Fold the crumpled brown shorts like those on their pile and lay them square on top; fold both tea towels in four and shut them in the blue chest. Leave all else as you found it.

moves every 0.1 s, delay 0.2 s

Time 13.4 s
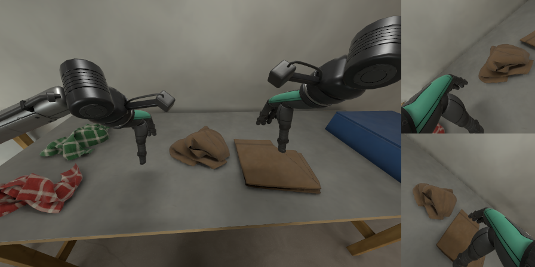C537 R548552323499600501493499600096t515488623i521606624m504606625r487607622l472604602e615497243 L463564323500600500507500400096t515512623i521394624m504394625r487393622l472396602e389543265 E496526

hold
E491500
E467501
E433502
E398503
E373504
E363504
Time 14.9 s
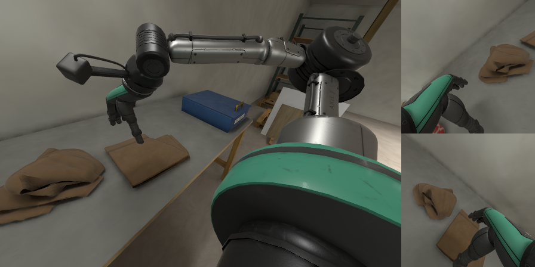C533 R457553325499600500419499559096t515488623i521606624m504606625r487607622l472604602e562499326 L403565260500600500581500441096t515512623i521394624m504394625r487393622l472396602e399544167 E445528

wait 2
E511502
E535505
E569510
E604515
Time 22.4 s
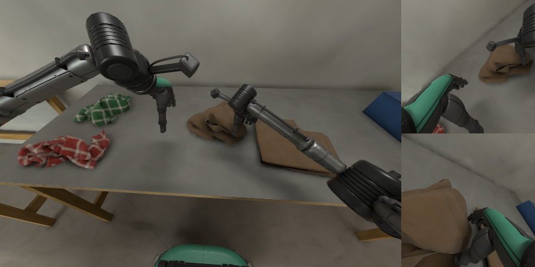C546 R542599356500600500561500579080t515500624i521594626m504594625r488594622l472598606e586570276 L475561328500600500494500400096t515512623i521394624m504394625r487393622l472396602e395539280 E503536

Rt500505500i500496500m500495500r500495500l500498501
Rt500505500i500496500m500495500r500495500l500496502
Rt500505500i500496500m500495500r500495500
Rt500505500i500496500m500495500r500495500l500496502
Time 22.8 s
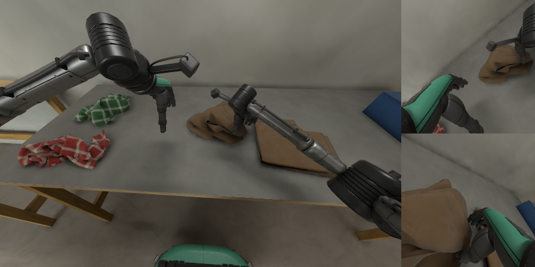C546 R542599356500600500561500579068t515506624i521589626m504588625r488588622l472595607e586570276 L475561328500600500494500400096t515512623i521394624m504394625r487393622l472396602e395539280 E503536

Rt500504500i500495500m500495500r500495500l500496501
Rt500504500m500495500r500495500l500496501
Rt500504500i500495500m500495500r500495500l500496500
Rt500504500i500495500m500495500r500495500l500499499
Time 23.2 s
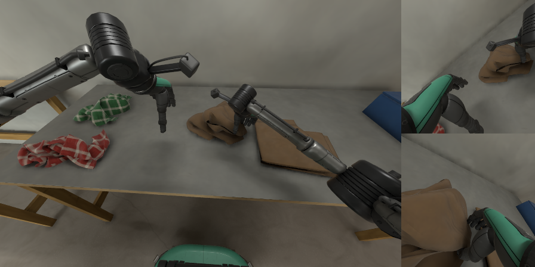C546 R542599356500600500561500579057t515511624i521584625m504582625r488582622l473587610e586570276 L475561328500600500494500400096t515512623i521394624m504394625r487393622l472396602e395539280 E503536

Rt500504500i500495500m500495500r500495500
Rt500504500i500495500m500495500r500495500
Rt500504500i500495500m500495500r500495500l499503498
Rt500504500i500495500m500495500r500495500l499503498
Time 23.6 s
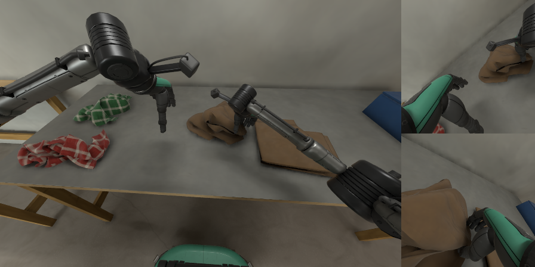C546 R542599356500600500561500579047t515516624i521578626m504576625r488576622l474583611e586570276 L475561328500600500494500400096t515512623i521394624m504394625r487393622l472396602e395539280 E503536

Rt500504500i500494500m500495500r500495500l499508498
Rt500504500i500494500m500495500r500495500
Rt500504500i500494500m500495500r500495500
Rt500504500i500494500m500495500r500495500
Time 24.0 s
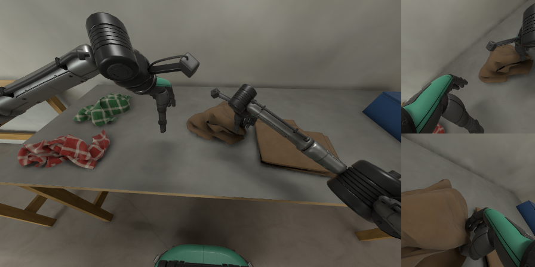C546 R542599356500600500561500579036t515520624i521572626m504570625r488570622l473588610e586570276 L475561328500600500494500400096t515512623i521394624m504394625r487393622l472396602e395539280 E503536

Rt500504500i500494500m500495500r500495500
Rt500504500i500494500m500495500r500495500
Rt500504500i500494500m500495500r500495500
Rt499504500i500494500m500495500r500495500
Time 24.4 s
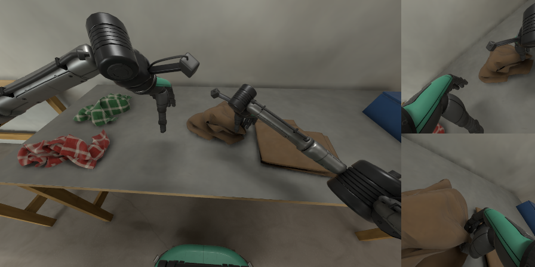C546 R542599356500600500561500579025t516525624i521565626m504563625r488563622l473590609e586570276 L475561328500600500494500400096t515512623i521394624m504394625r487393622l472396602e395539280 E503536

Rt499504500i500494500m500495500r500495500
Rt500504500i500493500m500495500r500495500
Rt500504500i500493500m500495500r500495500
Rt500504500i500493499m500495500r500495500
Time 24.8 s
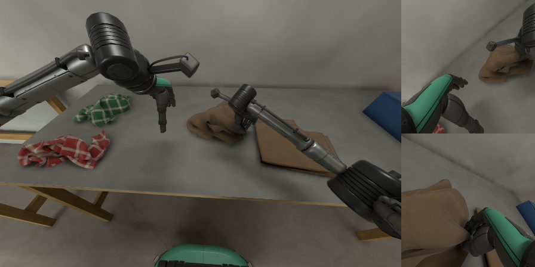C546 R542599356500600500561500579014t515529625i521557626m504557625r488557622l472590609e586570276 L475561328500600500494500400096t515512623i521394624m504394625r487393622l472396602e395539280 E503536

Rt500505500i500492499m500495500r500495500
Rt500505500i500493499m500495500r500495500
Rt500505500m500494500r500495500
Rt500506499r500496500
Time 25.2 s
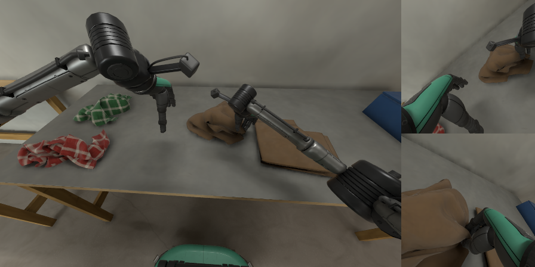C546 R542599356500600500561500579003t515533625i521550625m504552626r488551622l472590609e586570276 L475561328500600500494500400096t515512623i521394624m504394625r487393622l472396602e395539280 E503536

Rt500504499i500499500m500498499
Rt501518494i499491497m500495497
Rt503532486i498484492m501491494l500499500
Rt505540479i497477489m501488493l500498501
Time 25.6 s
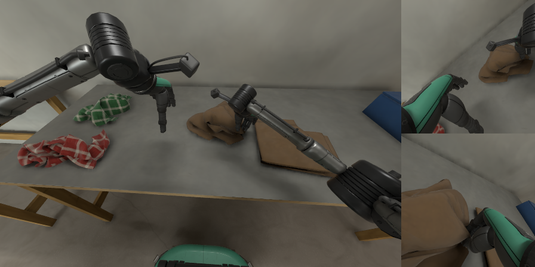C546 R542599356500600500561500579000t515534625i521549625m504549626r488547622l472590609e586570276 L475561328500600500494500400096t515512623i521394624m504394625r487393622l472396602e395539280 E503536

hold
Rl500498501
Rt505539479
Rl500499500
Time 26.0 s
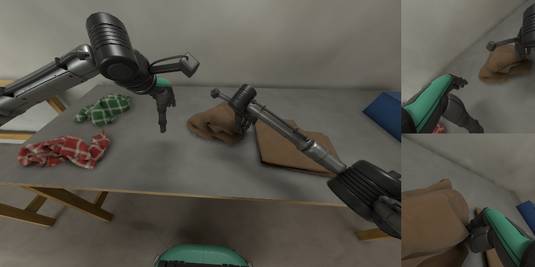C546 R542599356500600500561500579000t515535625i522549625m505549626r488547622l472588610e586570276 L475561328500600500494500400096t515512623i521394624m504394625r487393622l472396602e395539280 E503536

Rl500501500
R500498500 L498499499
R499490500 L491496499503504499500
R497482501e499491506 L482494499506507498500
R495476501t505539479 L476493499508509497500
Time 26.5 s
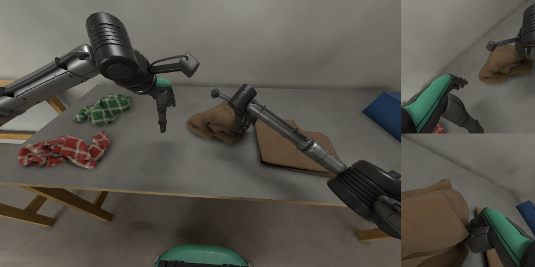C546 R542599356500600500561500579000t515536625i522550625m505549626r488547622l472587610e585570276 L475560328500600500494500400096t515512623i521394624m504394625r487393622l472396602e394539279 E503536

R495475501 L475493499508509497500
R496476500 L475492499508509497500
R496476501501500500500 L476493499508509497500
R495473500505496498500 L476493499507510497500
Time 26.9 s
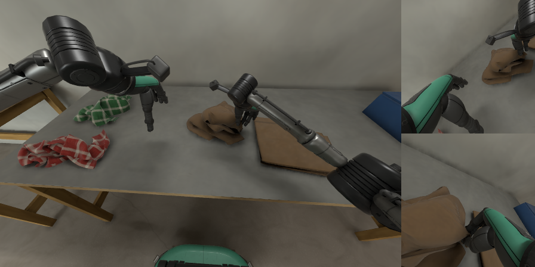C546 R540590356500600500561500579000t515536624i522550625m505549626r488547622l472588610e584566280 L466558329504599511482512402096t515512623i521394624m504394625r487393622l472396602e382538265 E503536

R492470499509492496500 L476493499507510497500
R491469498511490495500 L476493499508509497500
R491469498511490495500 L476493499508509497500
R492470498511490495500e508489501 L476493500507509497500
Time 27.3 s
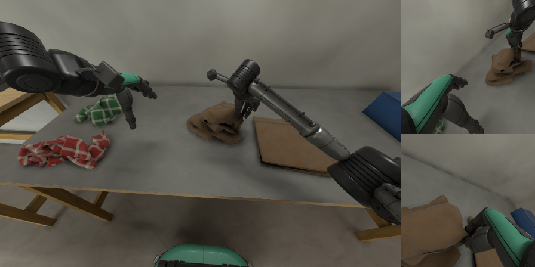C546 R537579357503600508555491583000t515536624i522550625m505549626r488547622l472588610e585563281 L456555329511597520469523408096t515512623i521394624m504394625r487393622l472396602e374534247 E503536

R492469498511490494500e508488502 L476493500507509496500
R491469498511490494500e507489501 L476493500508509496500
R491470498511490495500e506491501 L476493499508509497500
R491470498511490495500e507491500 L476493499508510497500
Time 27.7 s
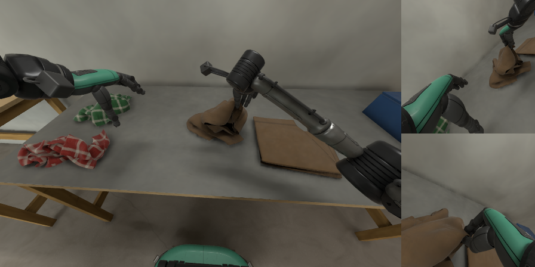C546 R534566357509597524542474587000t516536624i522550625m505549626r488547622l472588610e588558281 L447552329518594529459534415096t515512623i521394624m504394625r487393622l472396602e371528230 E503536

R492470499512490495500e507491500 L476494499507510497500
R492469499512490495500e507491499 L475493500507509497500
R493471499511491496500e506492499 L477493500507508497500
R495482499506494497500e504495499 L485495500505506498500
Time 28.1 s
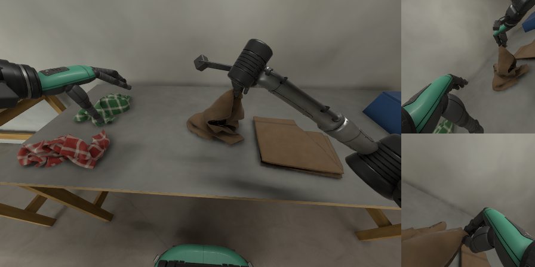C546 R531554357511590541527457586000t516536624i522550626m505549626r488547622l472588610e590554281 L437549329527589536450545426096t515512623i521394624m504394625r487393622l472396602e372525220 E503536

R498493499e502498499
Re501499500
hold
R501500500501500500500
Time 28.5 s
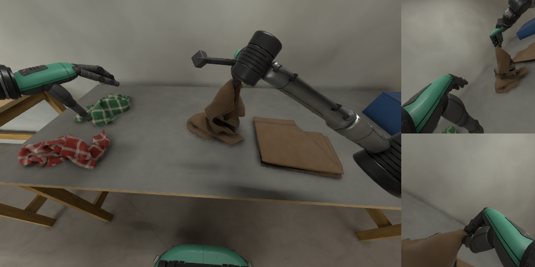C546 R529548357511587548519450585000t516536624i522550626m505549626r488547622l472588610e591553281 L432548329531587539447550432096t515512623i521394624m504394625r487393622l472396602e372526218 E503536

hold
hold
hold
hold
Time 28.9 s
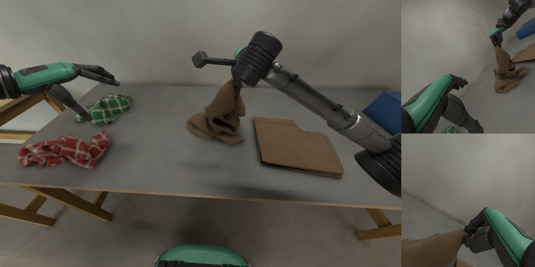C546 R529548357511586549519450584000t516536624i522550626m505549626r488547622l472588610e592553281 L432547329531587539447550432096t515512623i521394624m504394625r487393622l472396602e372526218 E503536

R497487500503498501500
R494474499506495501500 L500500500
R492465498508494501500
R493466499508494500500
R493467499508494500500
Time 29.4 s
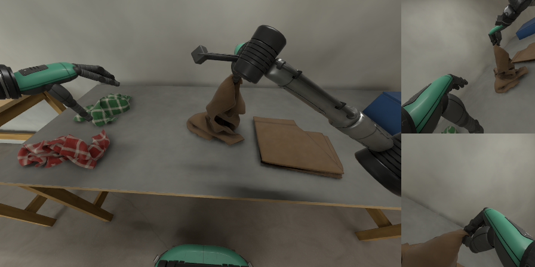C546 R527541357509584554516446582000t516536624i522550626m505549626r488547622l472588610e592551282 L432548329531587539447550432096t515512623i521394624m504394625r487393622l472396602e372526218 E503536

R493467499508494501500e502489502
R493467499509494501500
R493466499509494501500
R493467499508494501500
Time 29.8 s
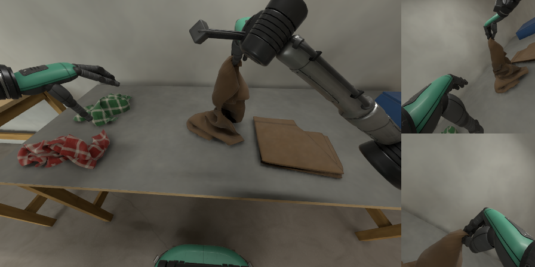C546 R524527357503577563510437577000t516536624i522550626m505549626r488547622l472588610e592547283 L432548329531587539447550432096t515512623i521394624m504394625r487393622l472396602e372526218 E503536

R493467499508494501500
R493468499508494501500
R493467499509494501500e500489501
R493466499508494501500
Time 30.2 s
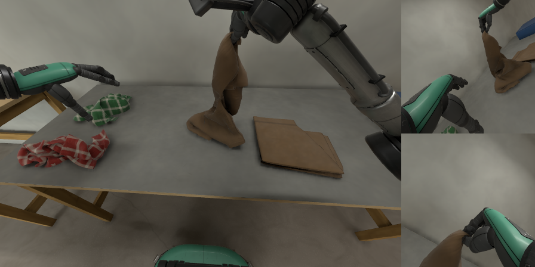C546 R521514357497570572505428570000t516536624i522550625m505549626r488547622l472588610e591544284 L432548329531587539447550432096t515512623i521394624m504394625r487393622l472396602e372526218 E503536

R494467499508494501500
R494467499508494501500
R493467499509494501500
R493467499509494501500
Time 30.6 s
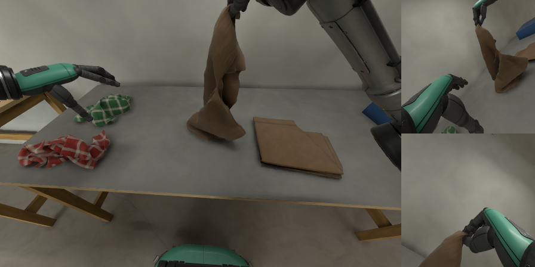C546 R518501357490561578500421562000t516536624i522550625m505549626r488547622l472588610e591540285 L432548329531587539447550432096t515512623i521394624m504394625r487393622l472396602e372526218 E503536

R493467499509494501500
R493467499508494501500e498489502
R493467499508494501500e498488502
R494467499508494501500e497489502
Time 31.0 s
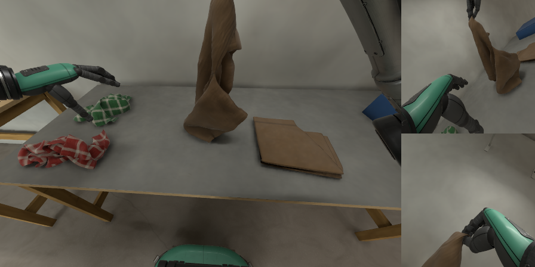C546 R515487357483552584496414552000t515536624i522550625m505549626r488547622l472588610e589537286 L432548329531587539447550432096t515512623i521394624m504394625r487393622l472396602e372526218 E503536

R494467500509494501500e495491503
R493467499509494501500e495491503
R493468500508494501500e494490503
R493467500508494501500e495490502
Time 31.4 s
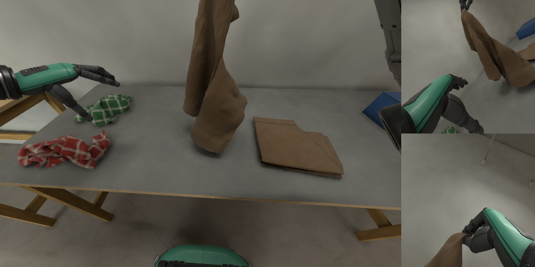C546 R512473358475542587493409541000t515536624i522550625m505549626r488547622l472588610e588532287 L432548329531587539447550432096t515512623i521394624m504394625r487393622l472396602e372526218 E503536

R493467499508494501500
R494467499509495501500
R494469499508495501500
R496480500505496501500
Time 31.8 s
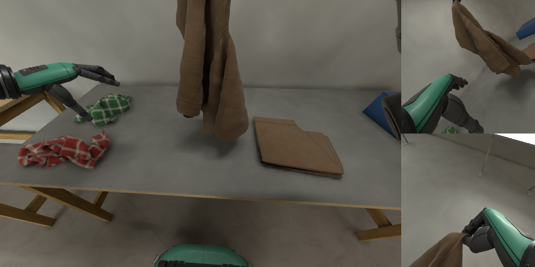C546 R508460358467532589490405530000t515536624i522550625m505549626r488547622l472588610e585528288 L432548329531587539447550432096t515512623i521394624m504394625r487393622l472396602e372526218 E503536

hold
R501499500
R501499499
hold
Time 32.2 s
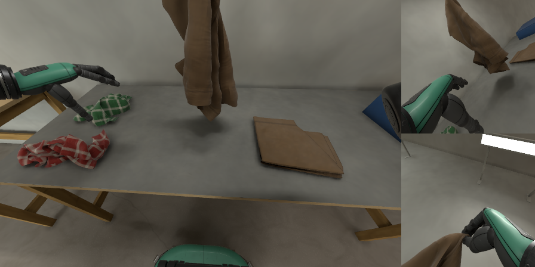C546 R507453358463526589490404524000t515536624i522550625m505549626r488547622l472588610e584526288 L432548329531587539447550432096t515512623i521394624m504394625r487393622l472396602e372526217 E503536

E499495
E497474
E494443
E491414
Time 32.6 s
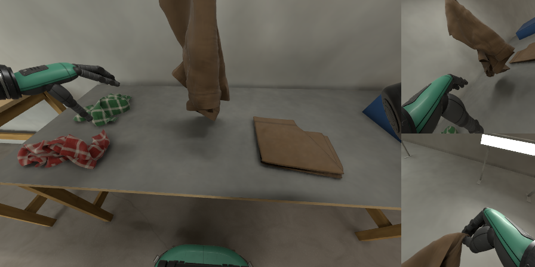C546 R507453358463526589490403524000t515536624i522550625m505549626r488547622l472588610e583526288 L432548329531587539447550432096t515512623i521394624m504394625r487393622l472396602e372526217 E503535

E490402
E491411
E494440
hold
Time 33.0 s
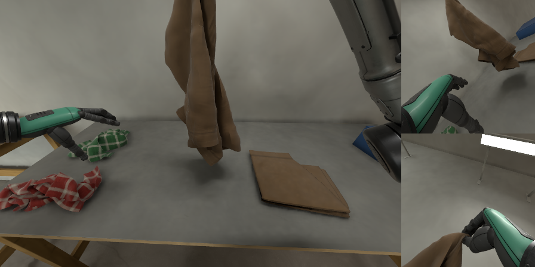C527 R502461355460526588489403524000t515536624i522550625m505549626r488547622l472588610e581533288 L429555324530587540449550430096t515512623i521394624m504394625r487393622l472396602e373533210 E501517

hold
hold
hold
hold
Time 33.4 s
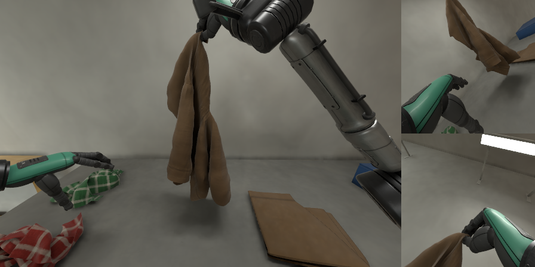C518 R500464354459526587489404524000t515536624i522550625m505549626r488547622l472588610e580537289 L427559322529587541450550429096t515512623i521394624m504394625r487393622l472396602e373537207 E500508

hold
hold
hold
hold
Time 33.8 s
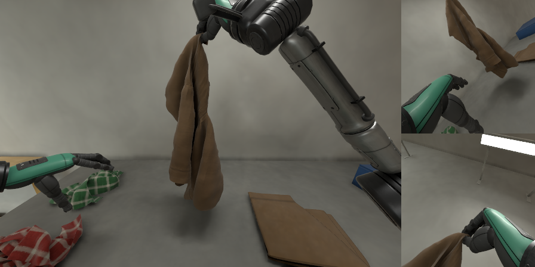C518 R500464354459526587489403524000t515536624i522550625m505549626r488547622l472588610e580537289 L427559322529587541450550429096t515512623i521394624m504394625r487393622l472396602e373537207 E500508

hold
hold
hold
hold
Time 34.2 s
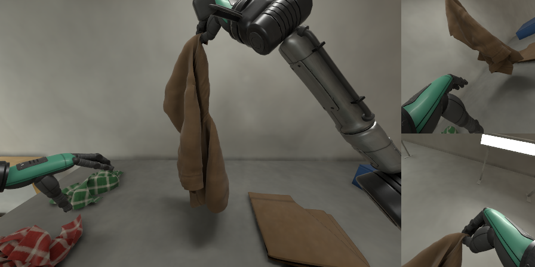C518 R500464354459526587489404524000t515536624i522550625m505549626r488547622l472588610e580537289 L427559322529587541450550429096t515512623i521394624m504394625r487393622l472396602e373537207 E500508

hold
hold
hold
hold
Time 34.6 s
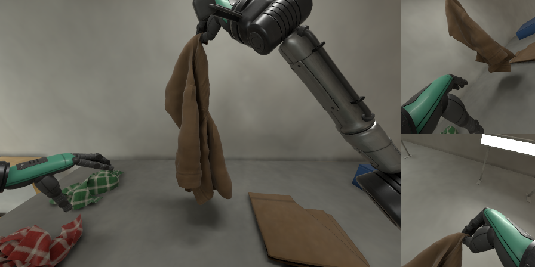C518 R500464354459526587489404524000t515536624i522550625m505549626r488547622l472588610e580537289 L427559322529587541450550429096t515512623i521394624m504394625r487393622l472396602e373537207 E500508

hold
hold
hold
hold
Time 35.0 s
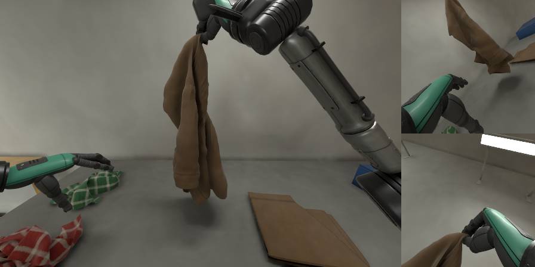C518 R500464354459526587489404524000t515536624i522550625m505549626r488547622l472588610e580537289 L427559322529587541450550429096t515512623i521394624m504394625r487393622l472396602e373537207 E500508

hold
hold
hold
hold
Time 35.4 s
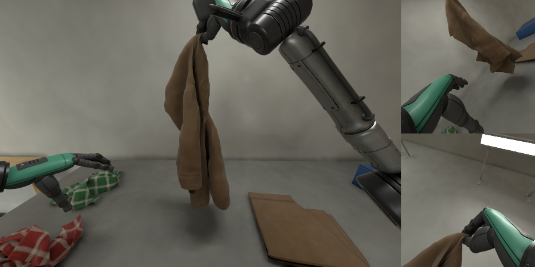C518 R500464354459526587489404524000t515536624i522550625m505549626r488547622l472588610e580537289 L427559322529587541450550429096t515512623i521394624m504394625r487393622l472396602e373537207 E500508

hold
hold
hold
hold
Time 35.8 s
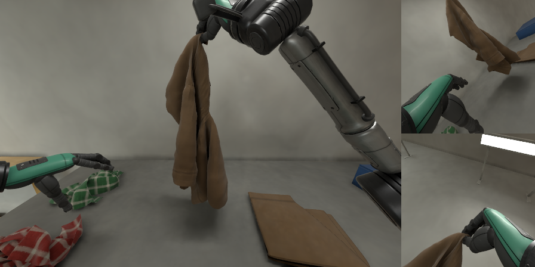C518 R500464354459526587489404524000t515536624i522550625m505549626r488547622l472588610e580537289 L427559322529587541450550429096t515512623i521394624m504394625r487393622l472396602e373537207 E500508

hold
hold
hold
hold
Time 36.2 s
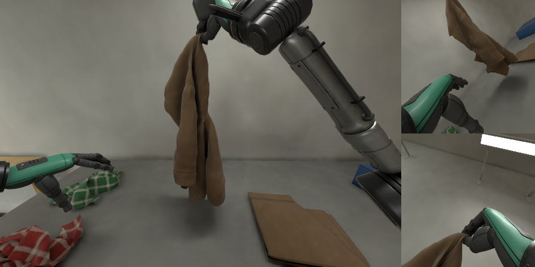C518 R500464354459526587489404524000t515536624i522550625m505549626r488547622l472588610e580537289 L427559322529587541450550429096t515512623i521394624m504394625r487393622l472396602e373537207 E500508

hold
hold
hold
hold
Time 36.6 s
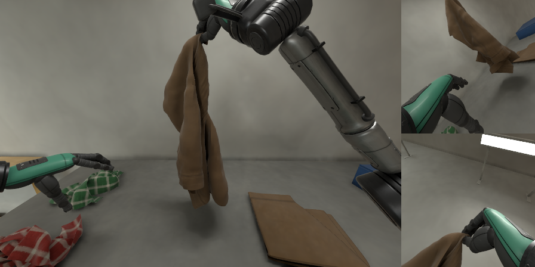C518 R500464354459526587489404524000t515536624i522550625m505549626r488547622l472588610e580537289 L427559322529587541450550429096t515512623i521394624m504394625r487393622l472396602e373537207 E500508

hold
hold
hold
hold
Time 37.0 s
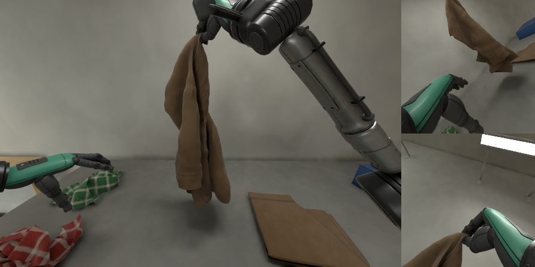C518 R500464354459526587489404524000t515536624i522550625m505549626r488547622l472588610e580537289 L427559322529587541450550429096t515512623i521394624m504394625r487393622l472396602e373537207 E500508

hold
hold
hold
hold
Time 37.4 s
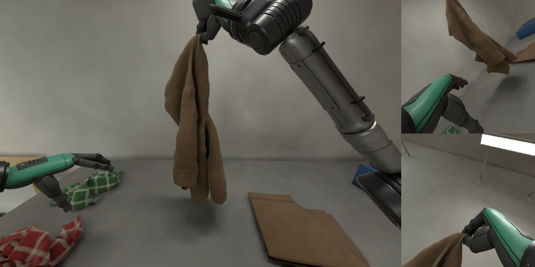C518 R500464354459526587489404524000t515536624i522550625m505549626r488547622l472588610e580537289 L427559322529587541450550429096t515512623i521394624m504394625r487393622l472396602e373537207 E500508

hold
hold
hold
hold
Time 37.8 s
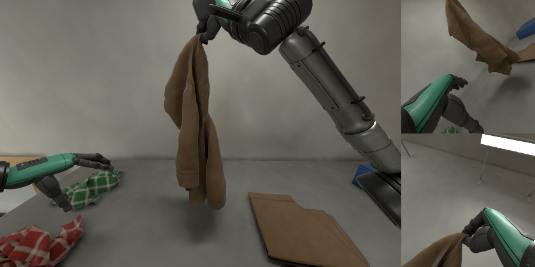C518 R500464354459526587489404524000t515536624i522550625m505549626r488547622l472588610e580537289 L427559322529587541450550429096t515512623i521394624m504394625r487393622l472396602e373537207 E500508

hold
hold
hold
hold
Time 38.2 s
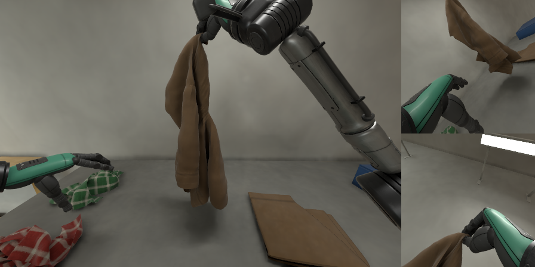C518 R500464354459526587489404524000t515536624i522550625m505549626r488547622l472588610e580537289 L427559322529587541450550429096t515512623i521394624m504394625r487393622l472396602e373537207 E500508

hold
hold
hold
hold
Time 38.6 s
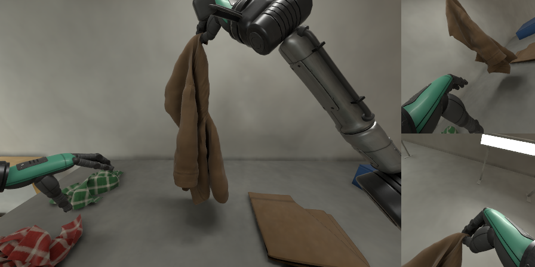C518 R500464354459526587489404524000t515536624i522550625m505549626r488547622l472588610e580537289 L427559322529587541450550429096t515512623i521394624m504394625r487393622l472396602e373537207 E500508

hold
hold
hold
hold
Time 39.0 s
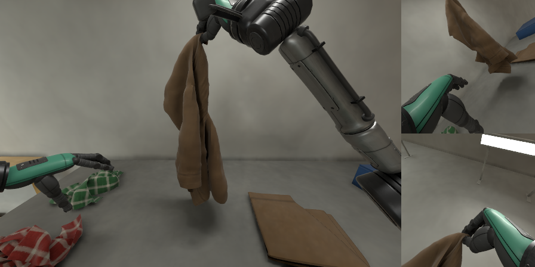C518 R500464354459526587489404524000t515536624i522550625m505549626r488547622l472588610e580537289 L427559322529587541450550429096t515512623i521394624m504394625r487393622l472396602e373537207 E500508

hold
hold
hold
hold
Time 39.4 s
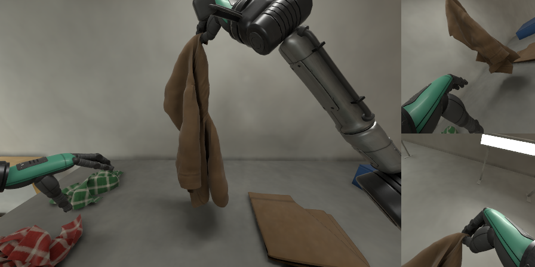C518 R500464354459526587489404524000t515536624i522550625m505549626r488547622l472588610e580537289 L427559322529587541450550429096t515512623i521394624m504394625r487393622l472396602e373537207 E500508

hold
hold
hold
hold
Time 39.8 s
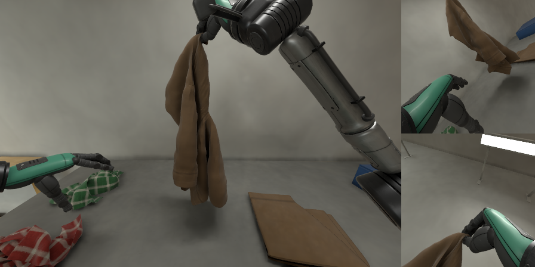C518 R500464354459526587489404524000t515536624i522550625m505549626r488547622l472588610e580537289 L427559322529587541450550429096t515512623i521394624m504394625r487393622l472396602e373537207 E500508

hold
hold
hold
hold
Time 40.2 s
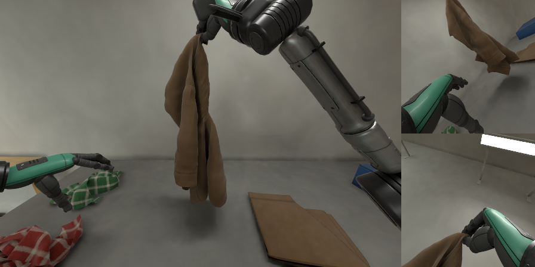C518 R500464354459526587489404524000t515536624i522550625m505549626r488547622l472588610e580537289 L427559322529587541450550429096t515512623i521394624m504394625r487393622l472396602e373537207 E500508

hold
hold
hold
hold
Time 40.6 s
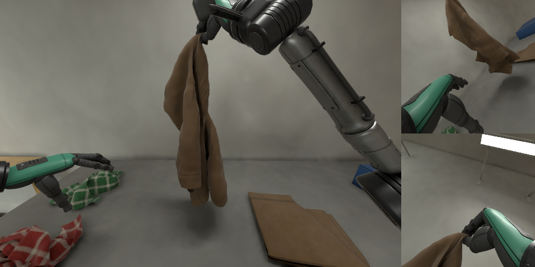C518 R500464354459526587489404524000t515536624i522550625m505549626r488547622l472588610e580537289 L427559322529587541450550429096t515512623i521394624m504394625r487393622l472396602e373537207 E500508

hold
hold
hold
hold
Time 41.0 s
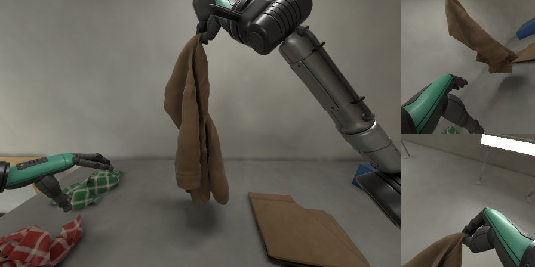C518 R500464354459526587489404524000t515536624i522550625m505549626r488547622l472588610e580537289 L427559322529587541450550429096t515512623i521394624m504394625r487393622l472396602e373537207 E500508

hold
hold
hold
hold
